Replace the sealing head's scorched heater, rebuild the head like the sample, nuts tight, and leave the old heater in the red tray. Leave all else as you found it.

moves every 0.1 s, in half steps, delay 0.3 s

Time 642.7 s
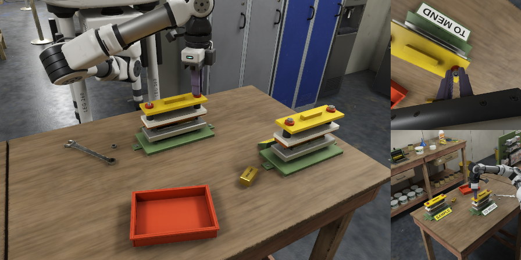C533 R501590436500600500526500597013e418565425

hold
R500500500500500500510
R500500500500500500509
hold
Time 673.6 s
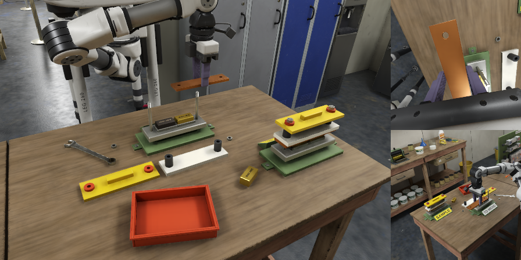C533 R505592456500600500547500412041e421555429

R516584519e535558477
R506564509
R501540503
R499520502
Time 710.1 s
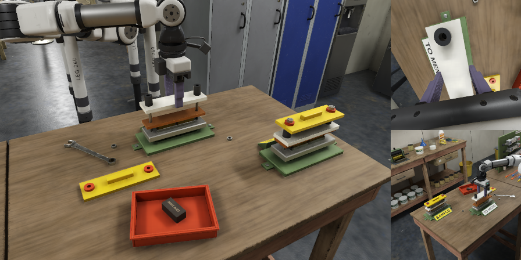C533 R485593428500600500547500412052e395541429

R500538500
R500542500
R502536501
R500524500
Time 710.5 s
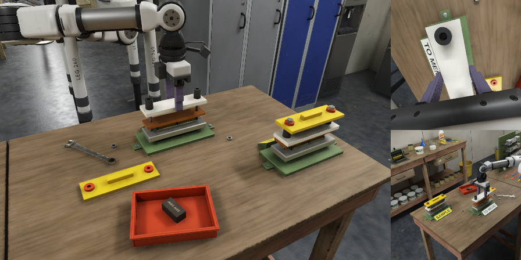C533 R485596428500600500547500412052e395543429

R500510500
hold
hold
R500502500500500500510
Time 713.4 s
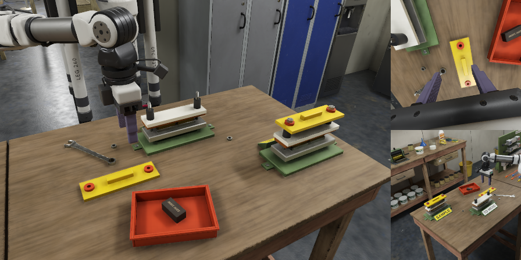C533 R461595388500600500547500412062e384549434

R498534496
R498514499
hold
hold
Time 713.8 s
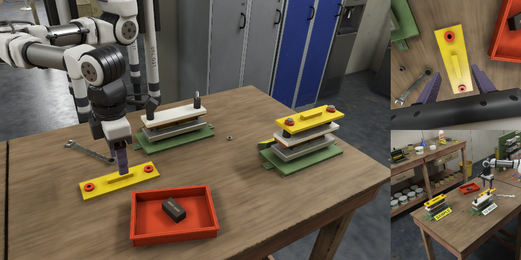C533 R456610381500600500547500412062e383556434

hold
R503514499500500500464
R503528499
R503536499
R500530500
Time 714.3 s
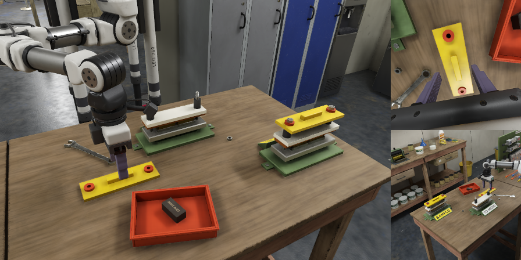C533 R456612381500600500547500412062e382557434

R500520500
hold
hold
hold
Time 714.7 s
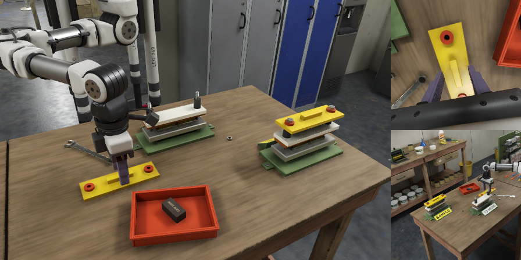C533 R457618381500600500547500412042e383560434

hold
hold
R500500500500500500483
hold
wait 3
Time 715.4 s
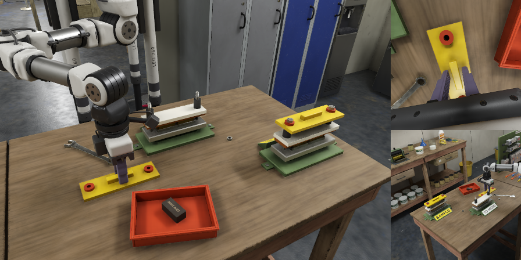C533 R457619381500600500547500412026e383560434

hold
R500496500
R500488500
R502474501
R502460504
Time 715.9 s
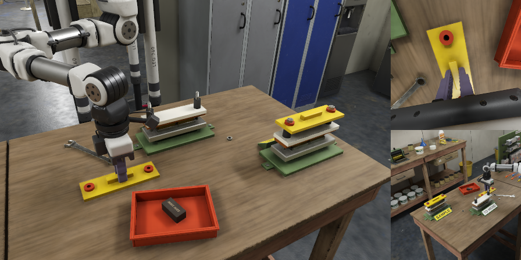C533 R457619381500600500547500412014e383560434

R507446511
R510438518e502474501
R517436527e505476499
R521438531
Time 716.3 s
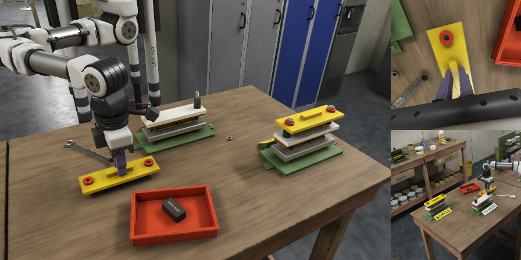C533 R457613382500600500547500412014e383558434

R524442538
R525448543
R527452544
R530454547502500501500
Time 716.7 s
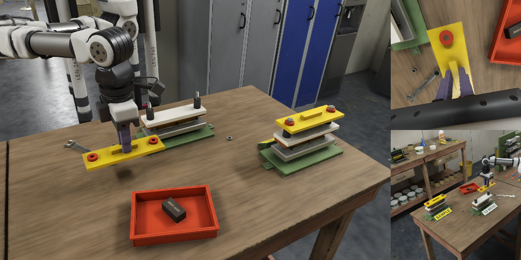C533 R461600387500600500547500412014e383552434

R531458549
R533460550
R533464553
R534466556
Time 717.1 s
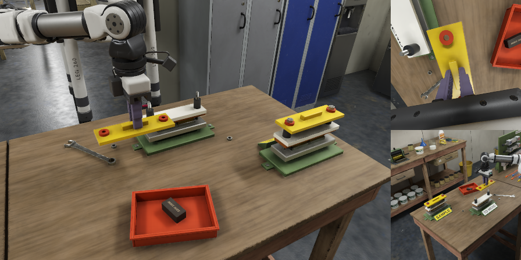C533 R466590397500600500547500412014e385546434

R534470556
R536474557
R537478558
R537482558
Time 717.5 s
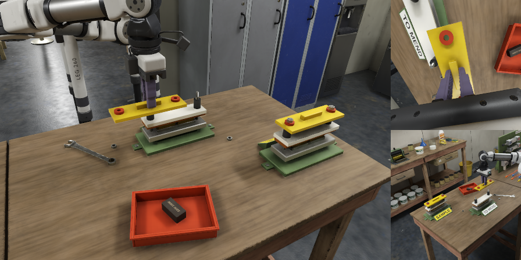C533 R473583408500600500547500412014e388541433

R536488557
R533498553
R526508542
R517518529
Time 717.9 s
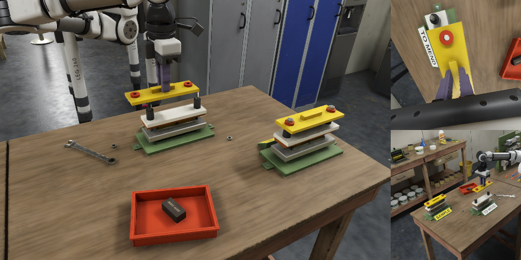C533 R481579420500600500547500412014e392537432

R509524515
R505524508
R502516501
R500506500
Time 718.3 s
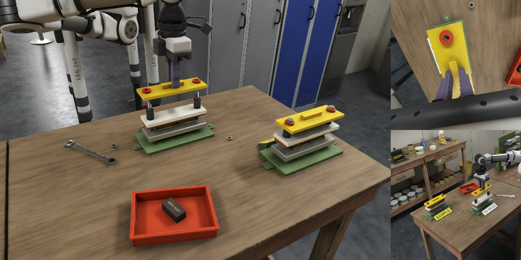C533 R486581428500600500547500412014e396535430

hold
hold
R500502500
R500506500
R500510500
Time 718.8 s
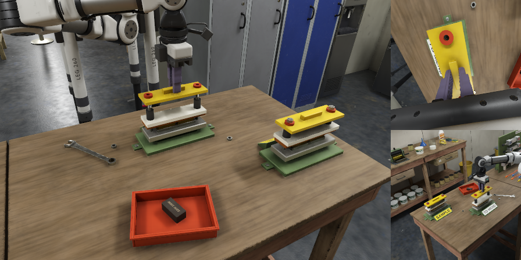C533 R486584429500600500547500412014e396537430

R500510500
R500510500
R500512500
R500512500
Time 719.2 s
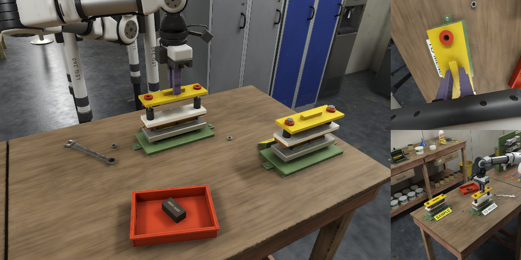C533 R486586429500600500547500412014e396537430

R500510500
R500510500
R500510500
R500508500
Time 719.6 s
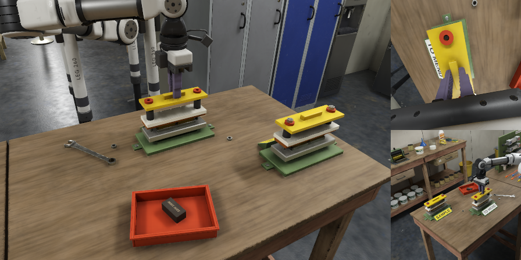C533 R486589429500600500547501412014e396539429

hold
hold
hold
R500502500
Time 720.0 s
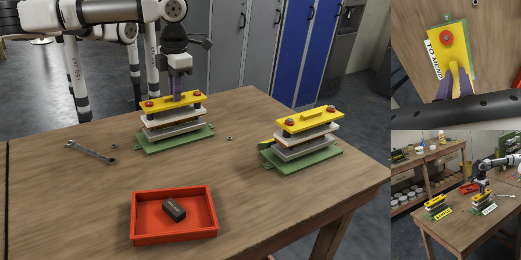C533 R486591429500600500547500412014e396540429

R500504500
R500506500
R500506500
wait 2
R500498500
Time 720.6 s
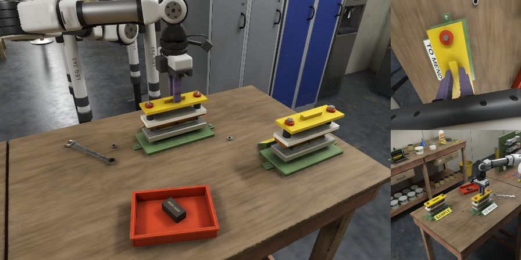C533 R486591429500600500547500412014e396540429

hold
hold
hold
R500500500500500500511
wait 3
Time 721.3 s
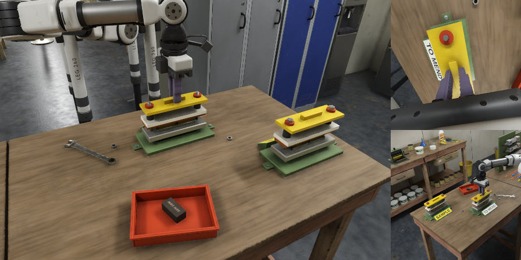C533 R486592429500600500547500412014e396540429

R500496500
R500482500
R494468499498504499500
R478458494498512499500
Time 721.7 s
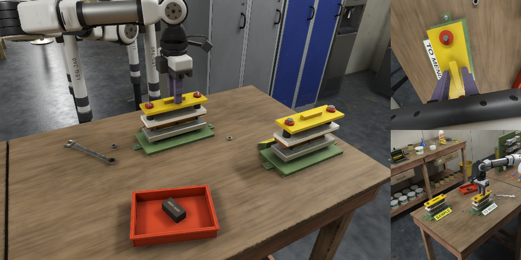C533 R486592429500600500547501412025e396540429

R456458487500524500500
R429474478500536500500
R410494471500542500500
R402516468500546500500
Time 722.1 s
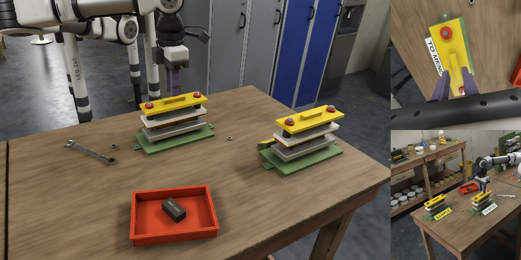C533 R483585428500600500542500409025e394537431

R404532469500546500500
R409550473500546500500
R418562473500546500500
R429574478500546500500
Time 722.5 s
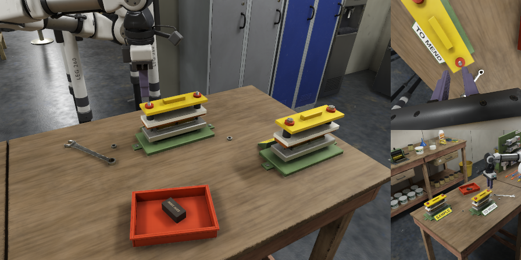C533 R465585422500600500512500401025e379537440

R443584482500546500500
R459590487500544500500
R473582491500540500500
R487562494500530500500
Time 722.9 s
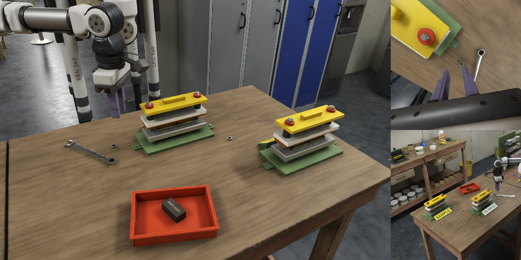C533 R449598417500600500478500402025e366543451

R497540498499520502500
R500518500
R500504500500502500500
hold
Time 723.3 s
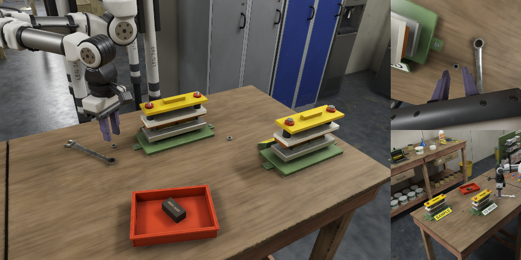C533 R444614415500600500454500411025e362550454

hold
R500512500
R501524498
R501530498
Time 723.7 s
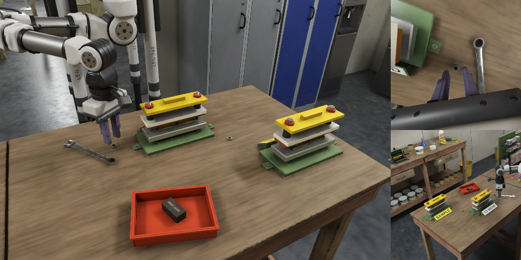C533 R444615415500600500452500412025e362551454

R501526498
R500516500
hold
hold
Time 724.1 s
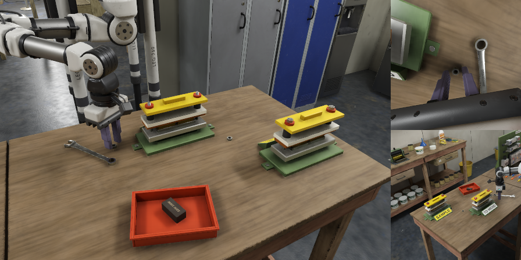C533 R444620415500600500452500412025e362553453

hold
R500500500500500500484
hold
hold
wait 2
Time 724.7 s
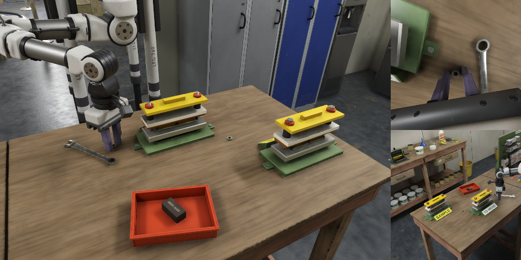C533 R444621415500600500452500412025e362554453

hold
R500496500500500500496
R500490500500500500504
R500476500500488500500
R502454501500468500500
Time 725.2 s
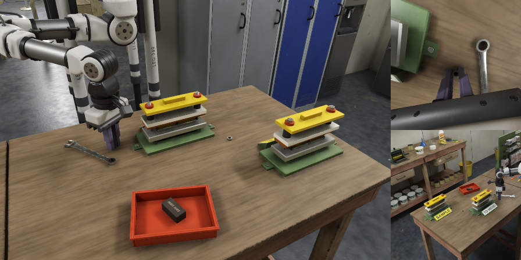C533 R444621415500600500452500412013e362554453

R508436502500440500500
R512428503502412501500
R518426504501396503500e514488485
R526426507499392502500
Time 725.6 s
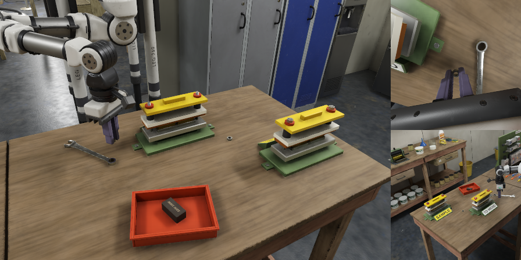C533 R444614415500600500466500406013e362551454

R534430506500390500500
R540434508502390501500
R546442509502390501500e537478466
R554446512502390501500e540462468
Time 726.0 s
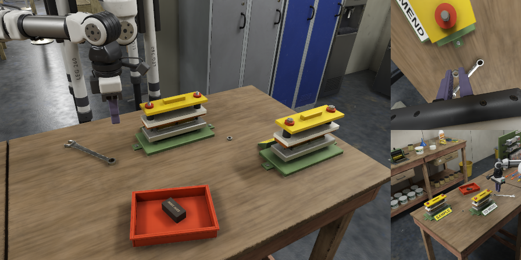C533 R449599416500600499538499408013e365548452

R560454513500390500500e548470464
R564464514500390500500e551466466
R557482511500406500500e544478470
R540500508500432500500
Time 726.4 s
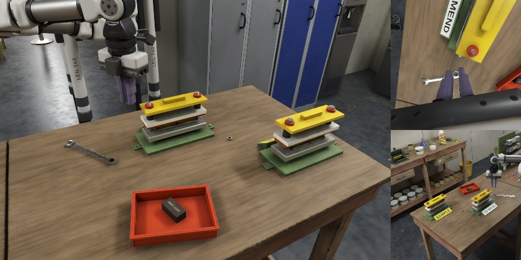C533 R459586418500600500593500463013e372543445

R523510505500460500500
hold
hold
hold
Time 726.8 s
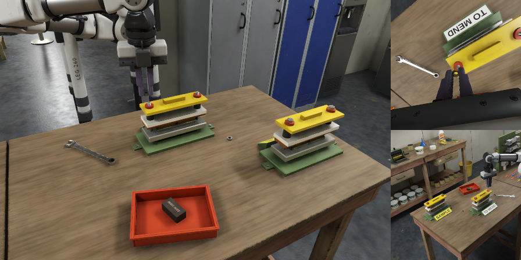C533 R469584420500600500598500522013e381539438

R501514498500500500500
R501528498
R501528498
R500520500
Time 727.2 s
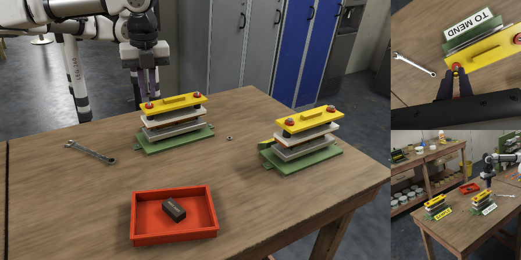C533 R469584420500600500597500525013e382540437

R500510500
hold
hold
R500502500500546500500
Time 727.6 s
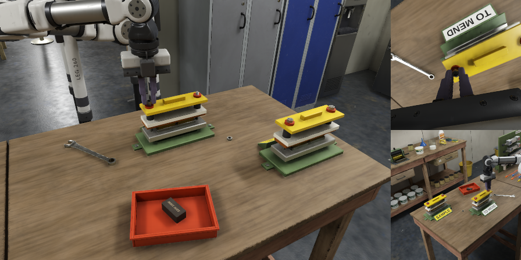C533 R470589420500600500597500525013e382543437

R500502500500590500500
R500502500498612499500
R500502500499612497500
R500502500501612498500
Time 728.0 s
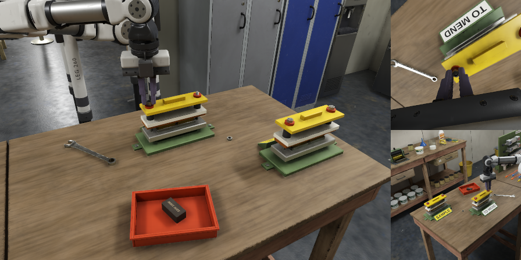C533 R470589420500600500600500505013e382542437

R500502500501612498500e500472512
R500502500500614500500e501486505
R500502500500614500500e501502498
R500502500498612499500e498504499
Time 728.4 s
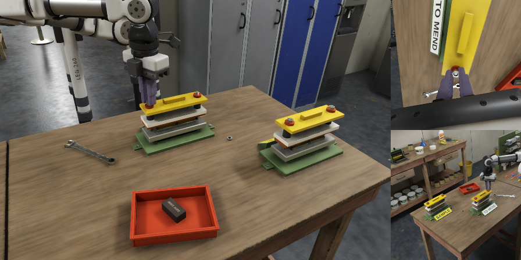C533 R470589420500600500573500431013e382534440

R500502500498612499500e499506497
R500502500501612498500e497502501
R500502500501612498500e501494503
R499502502500614500500e500502500
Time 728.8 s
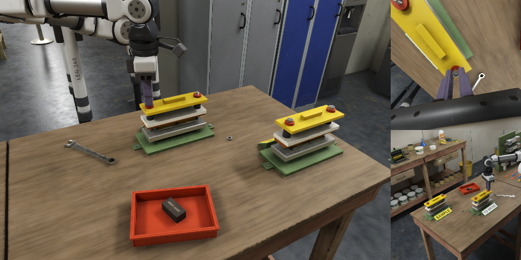C533 R470589420500600500500500400013e382532441

R499500502500614500500
R499500502498612499500e498504499
R499500502498612499500e497500501
R500500500501612498500e498510496
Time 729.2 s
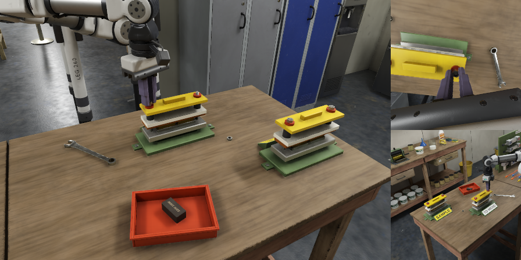C533 R470589420500600500427500431013e382532441

R500500500501614498500e500500500
R500500500501614498500e500510496
R502500501501612498500e500498500
R502500501501612498500e500500500
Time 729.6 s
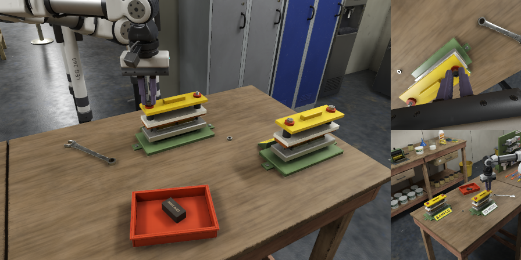C533 R470590420500600500400500505013e382532441

R500500500498612499500e499498502
R500500500498612499500
R502500501501606498500
R502500501501568498500
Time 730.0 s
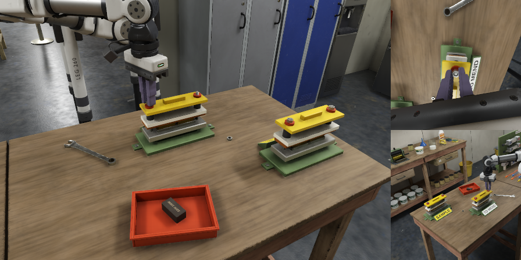C533 R470590420500600500435500576013e382532441

R502500501500526500500
hold
hold
R502500501500500500510
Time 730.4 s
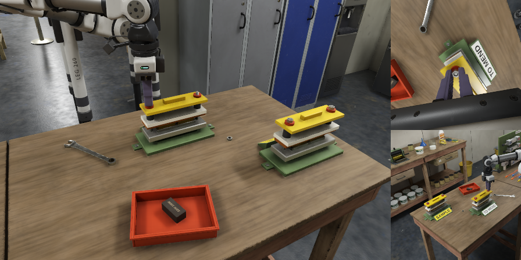C533 R469590420500600500490500599013e382527443

hold
hold
R500500500
R498500499500492500500e498512496
R498500499500454500500
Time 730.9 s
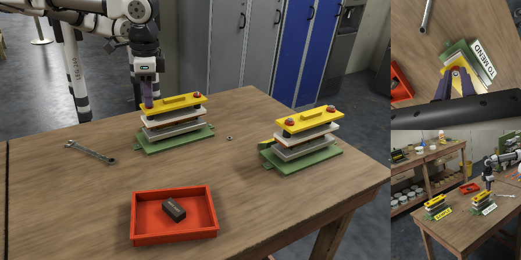C533 R470590420500600500491500600023e383526443

R500500500500414500500
R500500500500394500500
R500500500500390500500
R500500500499388502500e502544482
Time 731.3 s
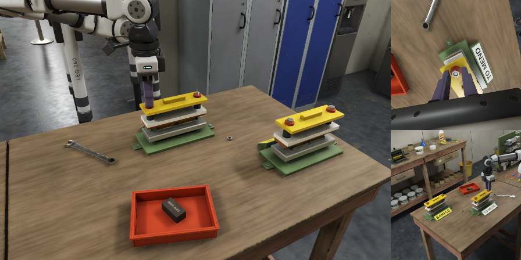C533 R470590420500600500470500595023e382529442

R500500500499388502500
R500500500500388500500
R500500500500388500500
R500500500501388503500e502518492
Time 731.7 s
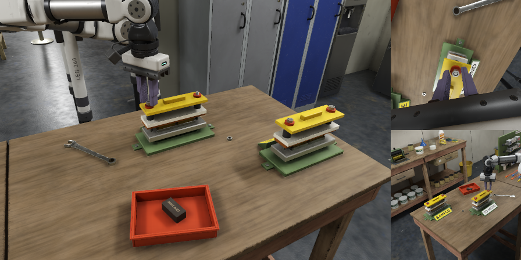C533 R470589420500600500411500545023e381538439

R500500500501388503500e502504497
R500500500499388502500e500500500
R500500500500388500500e498492503
R500500500500388500500
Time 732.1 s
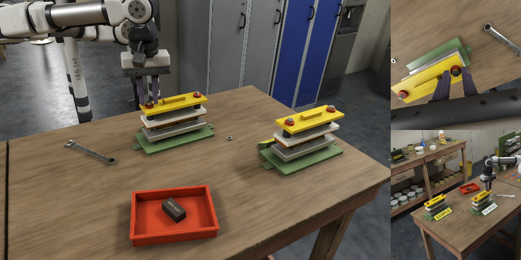C533 R470589420500600500406500466023e382544436

R498500499500390500500e499498502
R500502500500388500500e501494503
R500500500499388502500
R500500500499388502500e500500500
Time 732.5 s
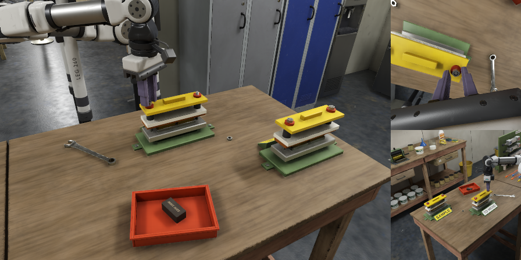C533 R470589420500600500459500409023e382544436

R500500500502388501500e503498499
R500498500502388501500e501504498
R500500500500388500500e499498502
R501500498499388502500
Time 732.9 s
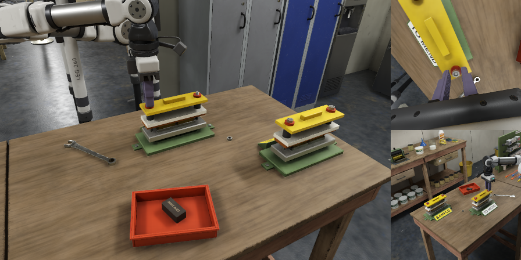C533 R470590420500600500537500407023e382544436

R500500500499388502500e500498500
R500500500500388500500e502498501
R498500499500390500500
R500500500501388503500e501500498
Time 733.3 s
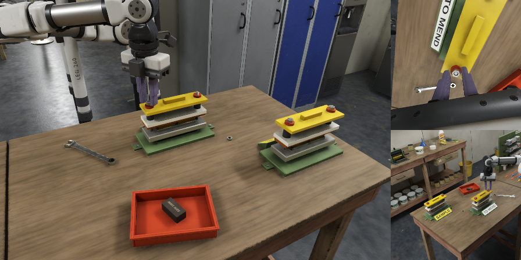C533 R470589420500600500593500463023e382544436

R500500500501396503500e502490501
R500498500500432500500
R500500500
R500500500500496500500
